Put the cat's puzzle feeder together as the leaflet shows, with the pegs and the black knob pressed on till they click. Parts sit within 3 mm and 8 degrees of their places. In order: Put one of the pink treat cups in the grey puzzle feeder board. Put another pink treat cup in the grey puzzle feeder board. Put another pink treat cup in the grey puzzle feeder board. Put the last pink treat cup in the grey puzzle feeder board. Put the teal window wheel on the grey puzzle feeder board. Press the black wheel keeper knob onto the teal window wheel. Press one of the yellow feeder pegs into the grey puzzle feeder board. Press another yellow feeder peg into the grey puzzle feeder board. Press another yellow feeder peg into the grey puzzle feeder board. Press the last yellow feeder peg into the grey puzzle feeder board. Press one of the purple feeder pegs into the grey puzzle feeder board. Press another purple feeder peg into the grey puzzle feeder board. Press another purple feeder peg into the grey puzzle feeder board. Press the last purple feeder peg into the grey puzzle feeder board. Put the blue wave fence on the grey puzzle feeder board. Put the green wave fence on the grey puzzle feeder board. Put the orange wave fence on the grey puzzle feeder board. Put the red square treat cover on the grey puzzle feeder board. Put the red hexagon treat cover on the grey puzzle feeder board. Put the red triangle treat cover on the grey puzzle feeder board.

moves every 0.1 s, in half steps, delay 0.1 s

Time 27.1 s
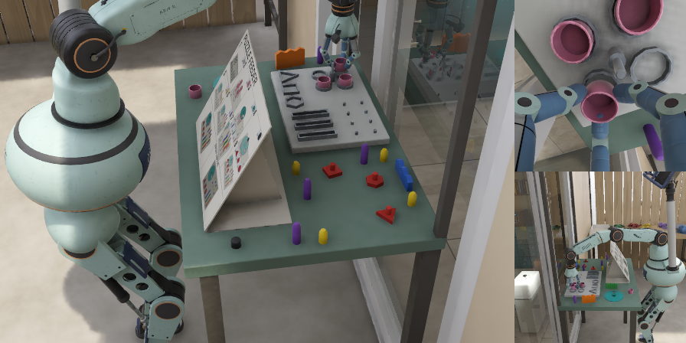C538 R553720651501600497433503574030t500477646i519511646m480511646e481636610

R499514498
R500512500
R500516500
R500514500
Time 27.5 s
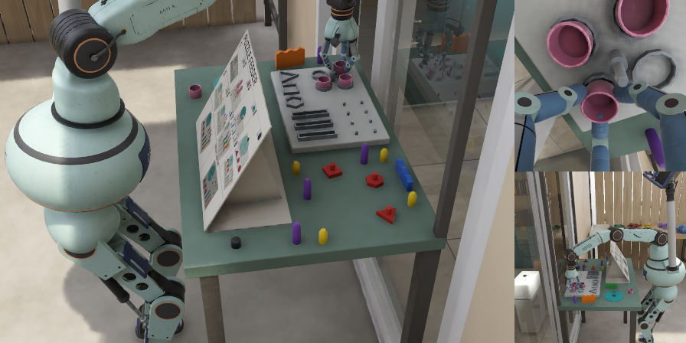C538 R553723651502600498433503574030t500477646i519511646m480511646e481636610

Rt500512495i485491493m515491493
R500502500
hold
hold
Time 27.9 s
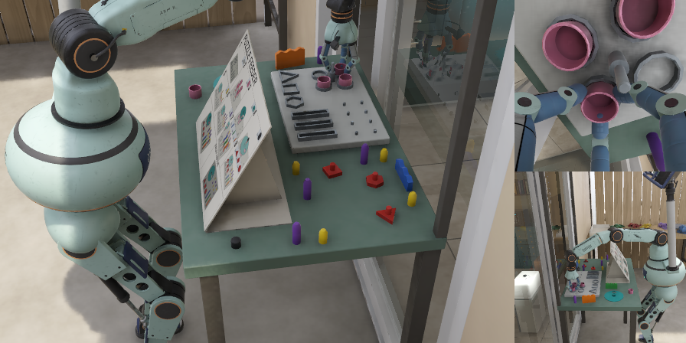C538 R553725651502600498433503574030t500477646i519511646m480511646e481637610

Rt500506498i492495497m508495497
Rt500499500i499500500m501500500
Rt500498500i502501500m498501500
Rt500496500i504502500m497502500
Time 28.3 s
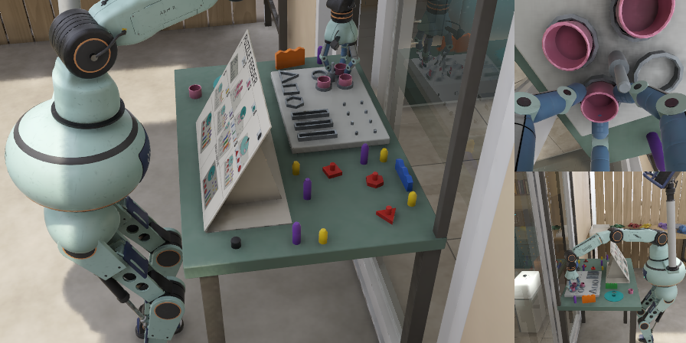C538 R553725651502600498433503574032t500475646i520512646m479512646e481637610

Rt500495500i505503500m495503500
Ri506504500
Ri505503501
Ri502501500
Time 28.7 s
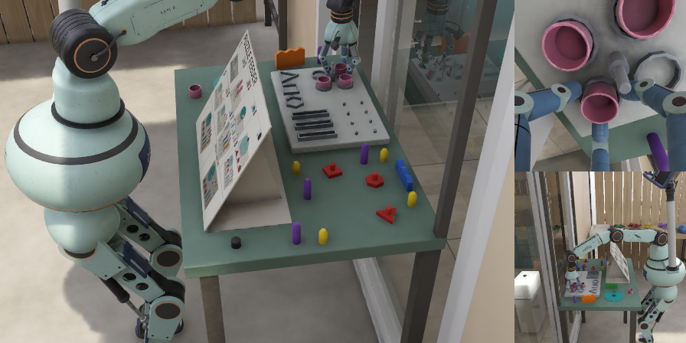C538 R553725651502600498433503574043t500470646i525515646m474515647e481638610

Rt500499500
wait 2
R498482501t500498500i501501500m499501500
R493464504
R474458517m499501500
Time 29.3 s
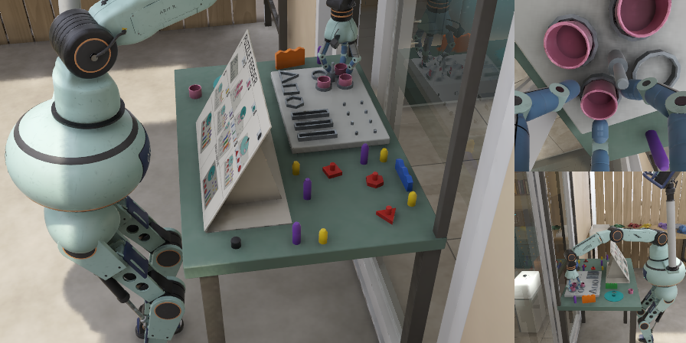C538 R553722652502600498433503574046t500468646i527516646m473515647e481636610

R448464528501502502500
R424474530501504502500
R408484521501506502500
R401492502501508502500
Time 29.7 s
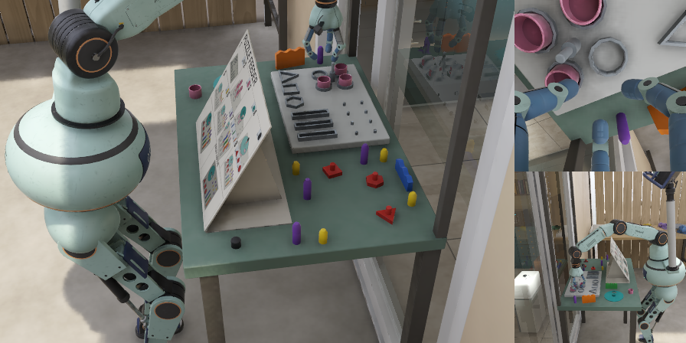C538 R540716657502600498434503575048t500468646i527516646m473516647e475623612

R401500483501508502500
R402506472499508503500
R403508470499508503500
R403506470501506502500
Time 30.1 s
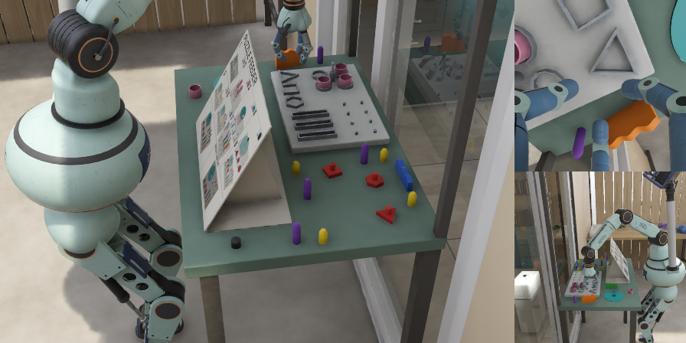C538 R518716654502600498439502579048t500468646i527516646m473516647e465604610

R402506474501506502500
R401506475499508503500
R401506477499508503500
R401506477501508502500
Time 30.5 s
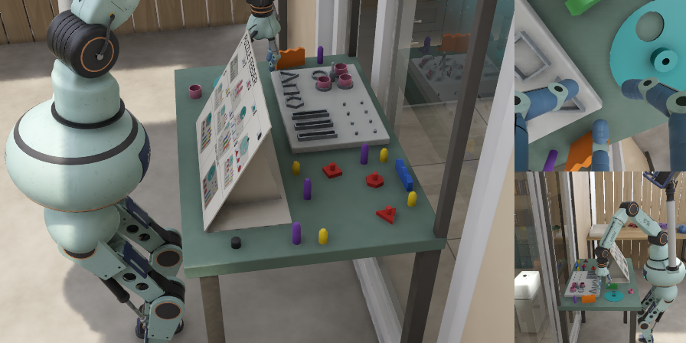C538 R496718648502600499444502583048t500468646i527516646m473516647e456592607

R401506477501508502500
R401508475499506503500
R402508474499506503500
R403506476501508502500
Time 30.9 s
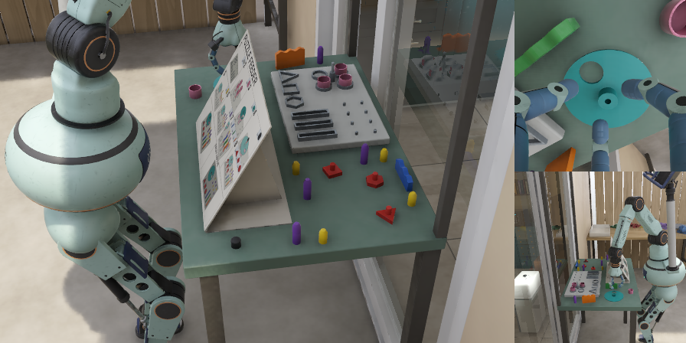C538 R474719643501600499448502586048t500468646i527516646m473516647e448585606

R405504475501508502500
R414506479501506502500
R431510483501504502500
R454516488
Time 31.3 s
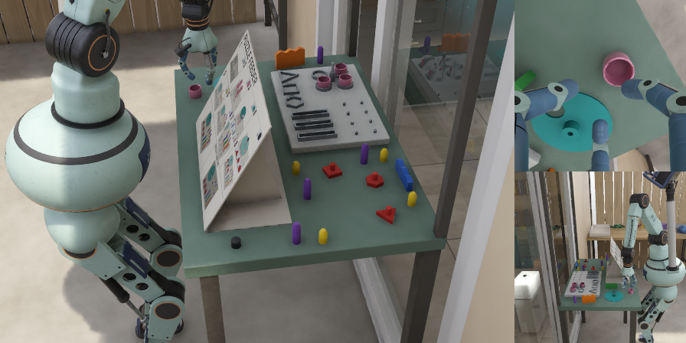C538 R455721638501600500453501588048t500468646i527516646m473516647e440580605

R472518493499502503500
R489512498
hold
hold
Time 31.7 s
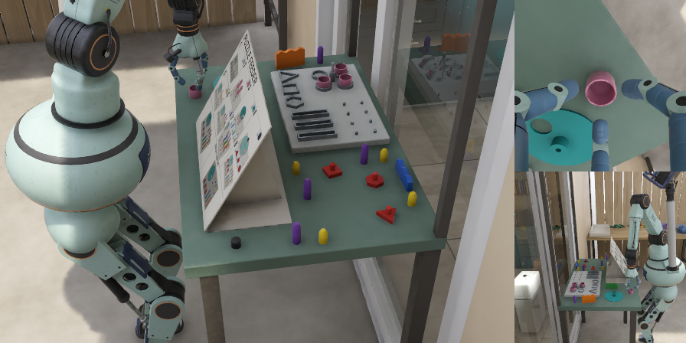C538 R449724637500600499454501589048t500468646i527516646m473516647e438581608

hold
R501512502
R501524502
R501526502
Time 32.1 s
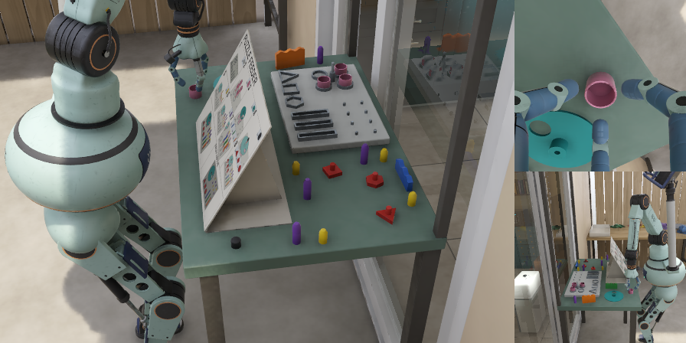C538 R449725637500600499454501589048t500468646i527516646m473516647e439581608

R501520502t500504500i497498500m504497500
R500516500
R500512500t500504500i497498500m504497500
R500508500t500504500i497498500m505498500
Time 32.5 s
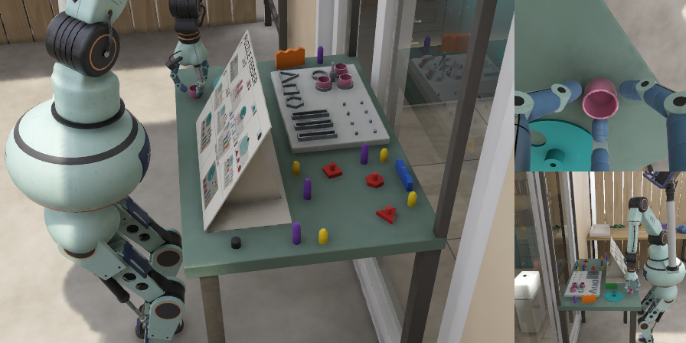C538 R449730638500600499454501589041t500471646i525515646m476514647e441585612

Rt500504500i497498500m505498500
Rt500504500i497498500m505498500
Rt500504501i497498501m505497500
Rt500502499i497498499m504498498
Rt500507497i491495496m509494495
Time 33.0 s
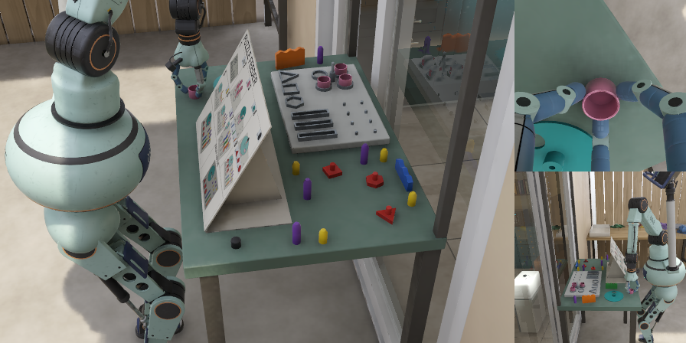C538 R450730638500600499454501589033t500475647i523513647m480512647e442586613

R503498501t500511494i485491492m515491491
R509484501t500512495i484491492m516491492
R522472503t500512495
R551470508m514492493
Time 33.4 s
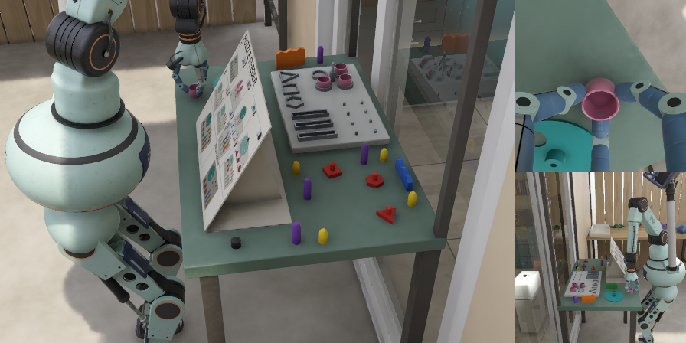C538 R450729638500600499454501589030t500476646i521512646m482511646e441585611

R580476511500502500500
R594480514500504500500i485491493
R600482514
R600484514499502498500
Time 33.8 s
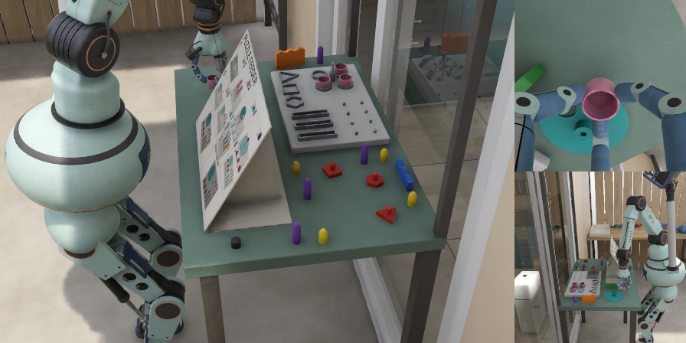C538 R466723640500600500455500589030t500476646i521512646m482511646e445584606

R598484515499504498500
R598484515
R600486514501502497500
R600490514501502497500
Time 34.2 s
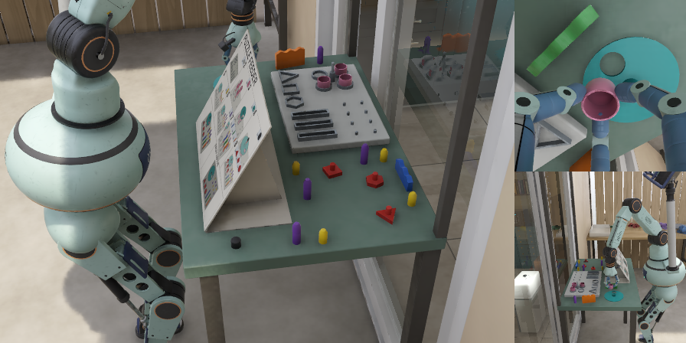C538 R488719643499600499457500590030t500476646i521512646m482511646e453588605

R601494516499504498500
R601496516
R603498516500502500500
R600498514502504499500
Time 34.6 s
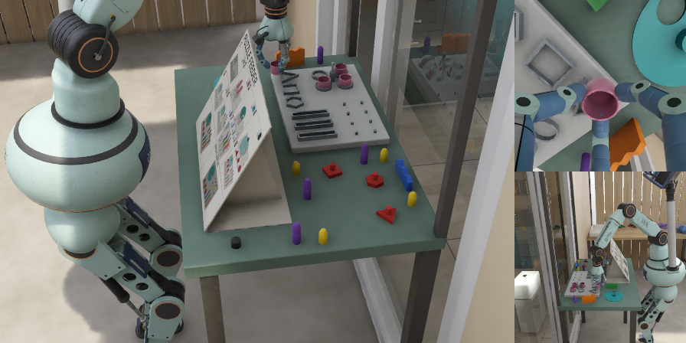C538 R511717646500600499459501591030t500476646i521512646m482511646e462597605

R598500513
R584502511499502498500i487488493m511493495
R570508512
R545514508i488486493m508493496
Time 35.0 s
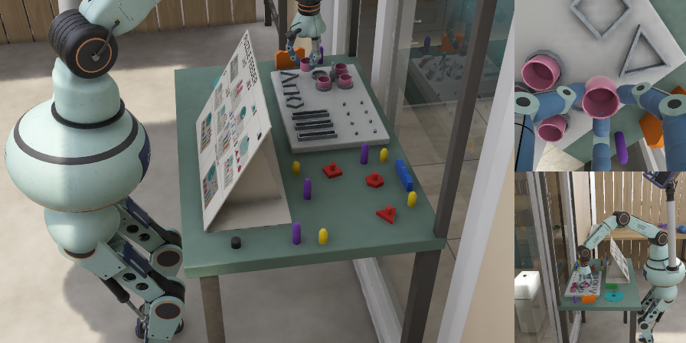C538 R532717649499600499461500592029t500476646i520514646m485510645e471610607

R527518504
R511512502501502497500t500511496i490487494m505494497
R503504501t500509496i493488495m503496498
Rm502496499
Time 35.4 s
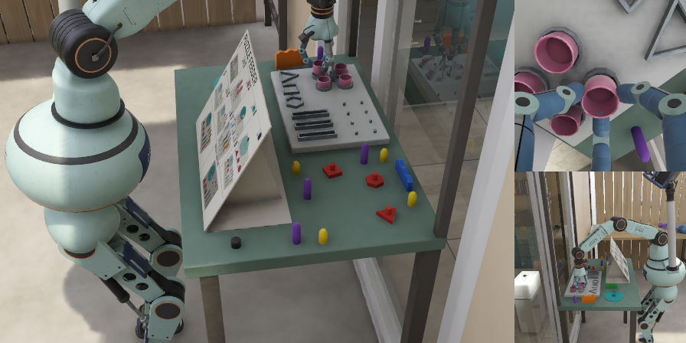C538 R539720650500600499462501592029t500475646i520513646m485510645e475617608

Rt500511496m502497499
hold
R501502504
R503506508497500499500
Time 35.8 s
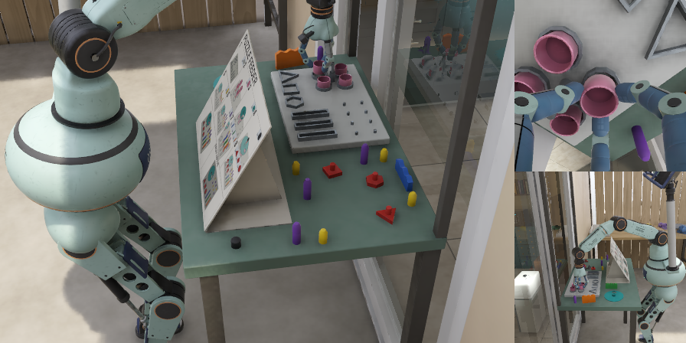C538 R539720650500600500462501592030t500474646i521512646m484509645e475617608

R502508506
R501508502t500512495i493489495m501497499
R500510500
R500514500
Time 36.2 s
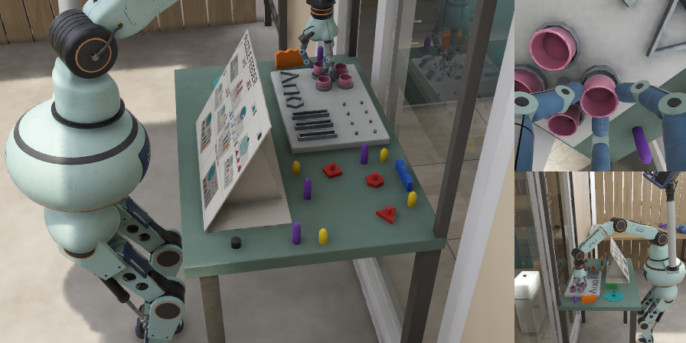C538 R539722651501600498462502592030t500474646i521512646m484509645e475619609

R500516500
R500514500
hold
hold
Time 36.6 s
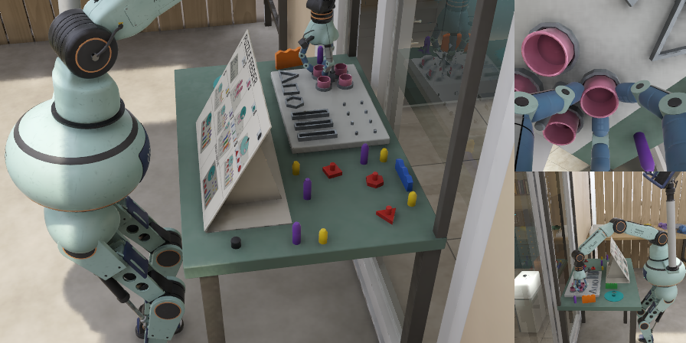C538 R539725651501600498462502592030t500474646i521512646m484509645e476621610

hold
Rt500509497i494493497m500498500
Rt500503499i498497499m500499500
Rt500499500i501500500m499500500
